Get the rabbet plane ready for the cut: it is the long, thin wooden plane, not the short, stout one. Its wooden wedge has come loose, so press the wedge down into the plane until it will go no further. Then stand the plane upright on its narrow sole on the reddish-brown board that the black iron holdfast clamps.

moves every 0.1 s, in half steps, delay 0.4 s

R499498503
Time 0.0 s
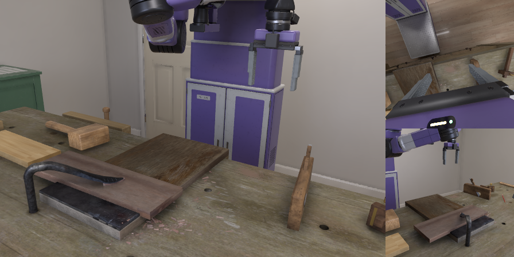C519 R555547480500600500586500449110e473491460

hold
Re499496498
R498498501e498492496
Re498488496
R499500503e500486496
Re499484494
Re499484494
Re500486496
R498496501e499488498
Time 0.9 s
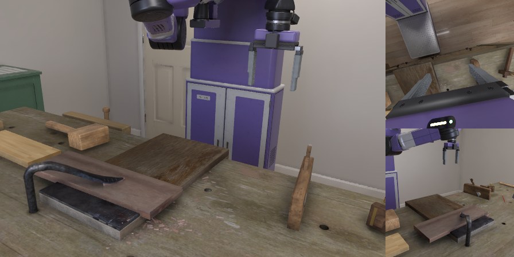C519 R554547480500600500586500449110e472489460

Re499488498
hold
hold
R499498503
hold
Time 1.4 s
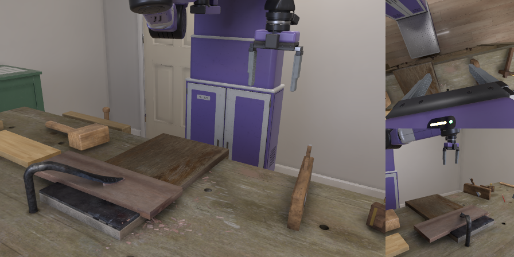C519 R555547480500600500586500449110e472485458

hold
Re501508497
Re502522495
Re508536494
R499498503500500500460e508542494
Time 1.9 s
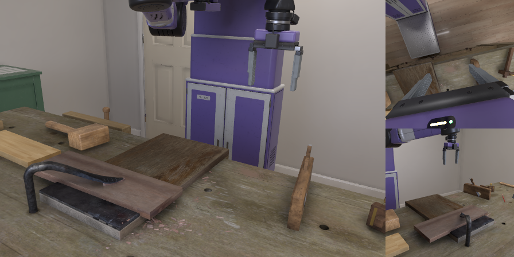C519 R554547480500600500586500449110e472484458

R508504485496498502460e513530496
R517512462495496503460e521518498
R528522439491494504500e524508499
R535530422488494504500
R539534413487492504500
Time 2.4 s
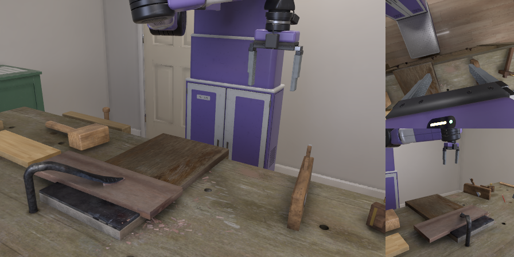C519 R555547479500600500586500450110e473491457

R541534412485492505460
R541532412485492505460
R538530416487492504460e543502505
R530524431488494504460e536514504
R524516450491494500468e526528503
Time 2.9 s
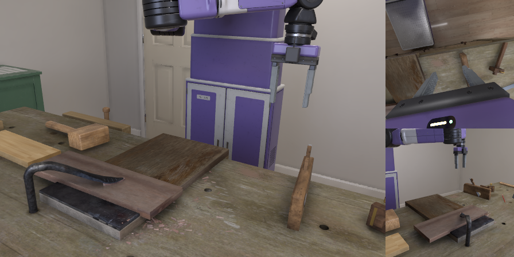C519 R564556460495599491589501455070e481495457

R513510473493496499500e512526501
hold
R500496500
R498498501500500500500
hold
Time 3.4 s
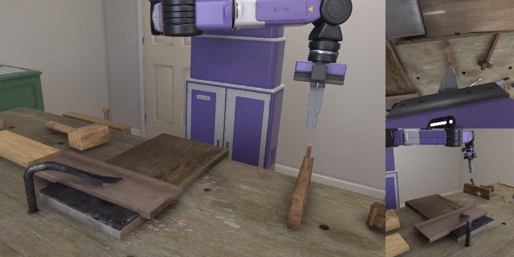C519 R573563441492598482592500460000e492500458

hold
hold
R499496503
R498494505
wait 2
R498500501
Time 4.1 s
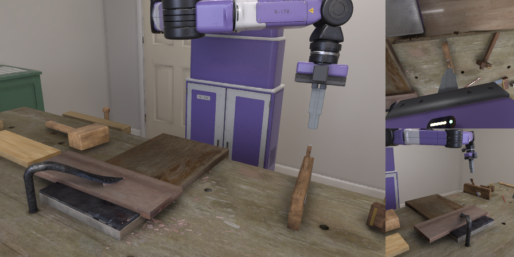C519 R573563440492598481592500461000e493501458

R497518499
R497536495500502500500
R496548493
R496552491
R487552484
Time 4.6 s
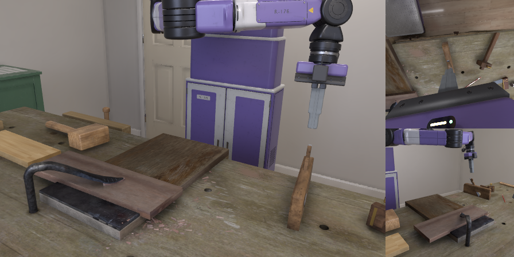C519 R573564440492598481592500461000e493501458

R485546479
R485542483
hold
hold
R489530487
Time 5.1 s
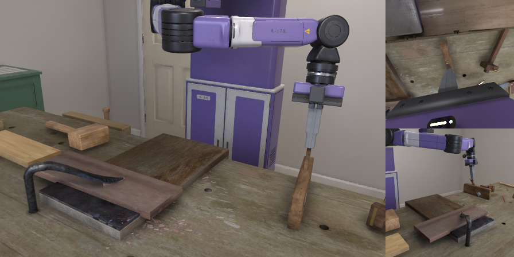C519 R572575438493598481592499460000e492508458

R492518493
R494506496
R497496499
R496482497498500501500
R494474492504500498540
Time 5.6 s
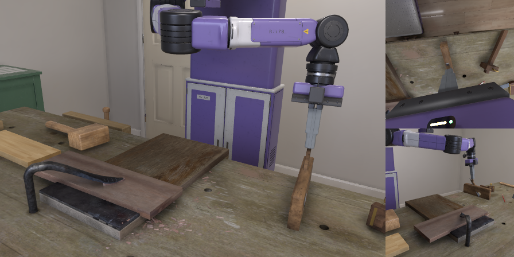C519 R572575438493598482592499460000e492509458

R487482478513500494540
R482498464521500492540
R482518464522500491540
R485536470518500491535e487522500
R491558482511500495500e493532504
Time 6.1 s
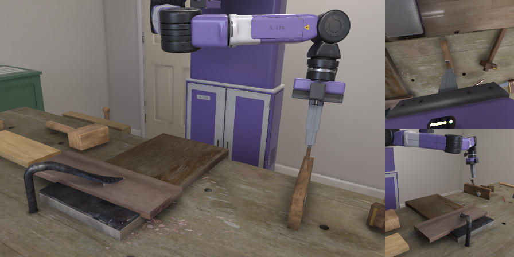C519 R571572437493598483592500460000e491508458

R496570496e496540506
R499572503e499538507
R499562503
R499550503
R498538501
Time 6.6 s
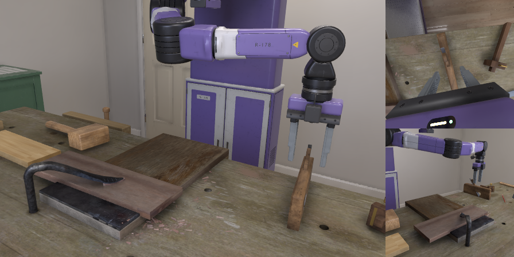C519 R568582428500600501592501460060e488514458

R498518501
hold
hold
R499496503500500500460
R501496502500500500460
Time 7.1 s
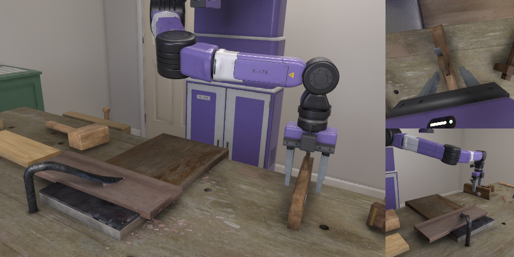C519 R567598428499600500592501460060e489523460

R500496500499500498460
R498496501499500498461
hold
hold
R499494503
R499480503
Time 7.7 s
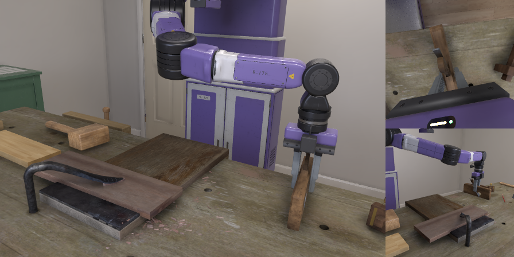C519 R568598428500600500592500460025e488523460

R498462501
R498446501e498466492
R499440503e503466492
R501442502e502472495
R499454503
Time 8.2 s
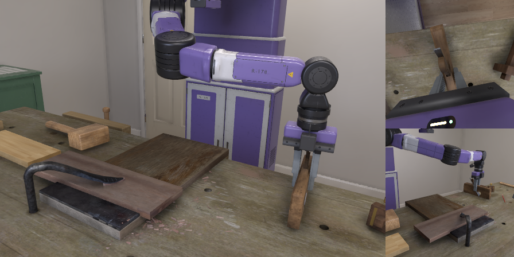C519 R567595428500600500592500460025e488523459

R498472501
hold
hold
hold
hold
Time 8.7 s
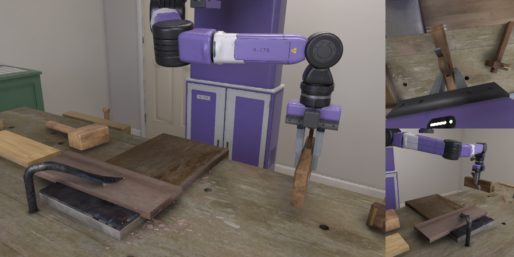C519 R567583428500600500592500460025e487516458

R471488505500508500500
R442480509500518500500
R418472510500524500500e419496496
R404470514501526502500e406492500
R395470514501528502500e400494505
R394472515501530502500e401498512
R394474515501530502500e402498518
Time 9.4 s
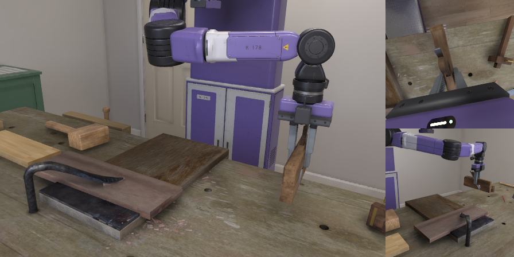C519 R561581429500600500589500454025e480516457

R393478514502530499500e403502524
R393482514502530499500e405504530
R391486514501530502500e406504536
R392490516501530502500e409502541
R394492515500530500500e412504547
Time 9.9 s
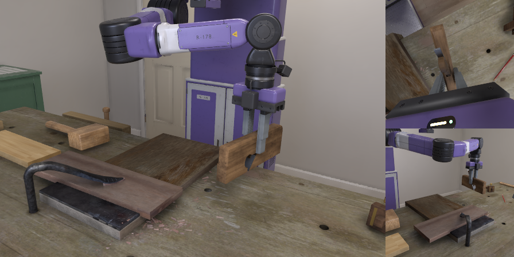C519 R534574432500600499573500432025e453515460

R393496514500530500500e414504552
R393498514501530502500e414488556
R393498514503530501500e418470559
R393496514500530500500e424476563
R393496514500528500500e429496569
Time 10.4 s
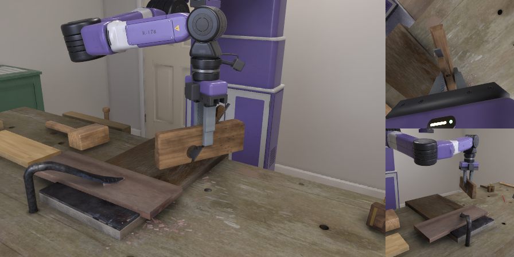C519 R504572436500600499550500414025e427516471

R394498515500528500500e437504572
R394498513501530502500e442500572
R394498513501530502500e450504570
R393496514501530502500e454500570
R395498514500528500500e461502569
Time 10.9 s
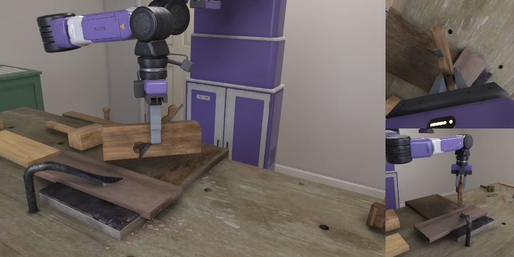C519 R474573439500600500524500403025e405513488

R402502514500528500500e466502566
R411510511500526500500e473504558
R441530507501516502500
R473546505499506503500
R495544503
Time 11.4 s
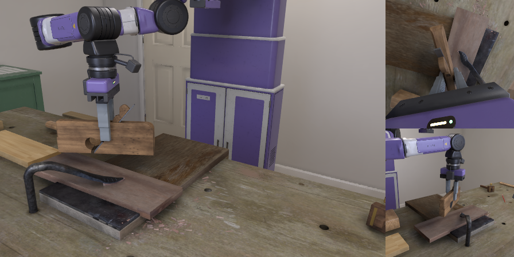C519 R444574442500600500496500400025e391515508

R500532500500500500500
R500522500
R503514501
hold
R501500502
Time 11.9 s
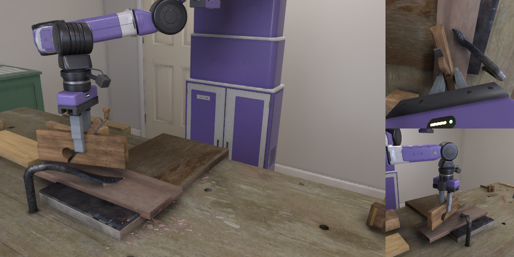C519 R430583444500600500482500402025e388520518

hold
hold
R501502502500500500525
hold
hold
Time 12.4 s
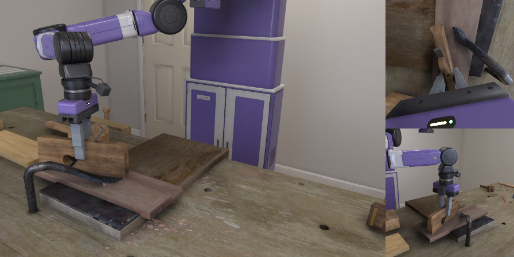C519 R430587444500600500482500402025e388522518

hold
R501482502
R501454502e496470496
R500426500500500500540e494452492
R498404501500500500540e494442492
R499392503500500500540
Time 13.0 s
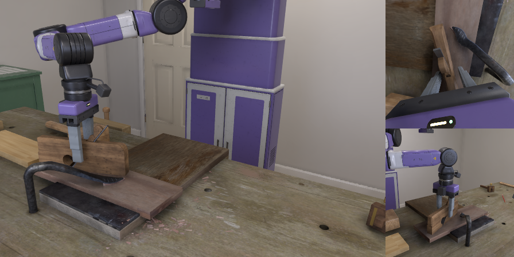C519 R430588444500600500482500402050e388523518

R501390502500500500540e496420496
R503392501500500500524
R501394502e504408496
R501410502502500499500e507404501
R500430500e508426503
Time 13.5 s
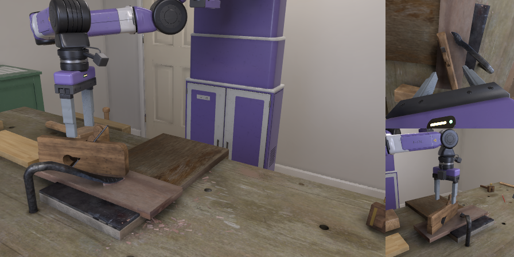C519 R430567444500600500482500402086e386510517

R503456501e505462502
hold
R500496500
hold
R501498502
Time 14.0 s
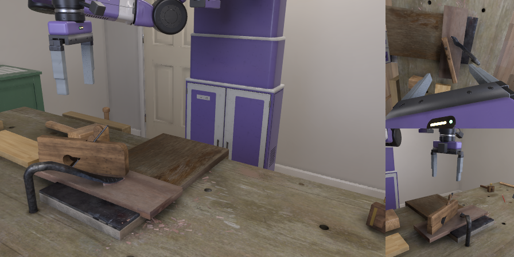C519 R430542444500600500482500402110e387487517

hold
hold
R503498501
hold
hold
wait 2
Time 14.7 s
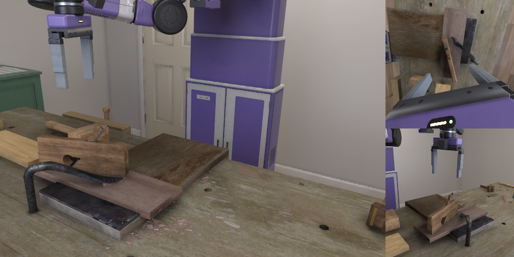C519 R430540444500600500482500402110e388485517

hold
hold
hold
hold
hold
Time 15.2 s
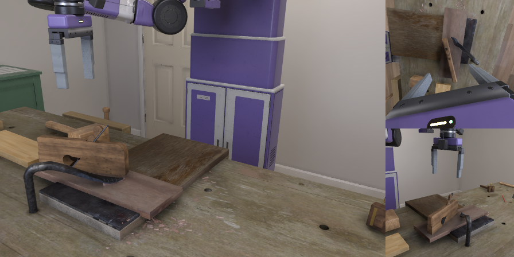C519 R430540444500600500482500402110e388485517

hold
hold
hold
hold
hold
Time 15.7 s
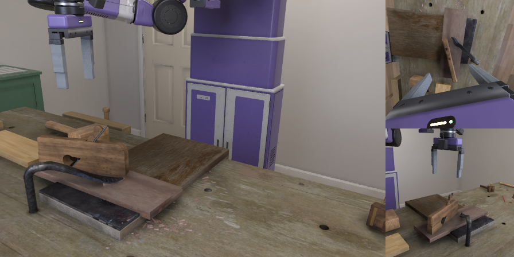C519 R430540444500600500482500402110e388485517

done
